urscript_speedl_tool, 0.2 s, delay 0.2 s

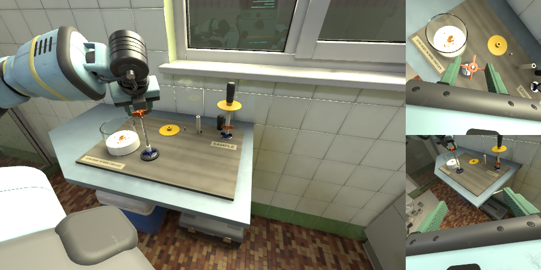R 230 144 90, -53 39 75, 80 -5 60, 110. L -193 235 468, -24 81 54, 91 0 41, 47. Base. Camera 432, 0 58 82, 100 0 0

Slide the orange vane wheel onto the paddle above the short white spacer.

speedl(in_tool([0.000, 0.000, 0.000, 0.00, 0.00, 0.00]), a=5) # right
rq_move(0) # right
speedl(in_tool([-0.013, 0.000, 0.019, 0.00, 0.00, 0.00]), a=5) # left
rq_move(149) # left
set_base([0.000, 0.000, 0.00])
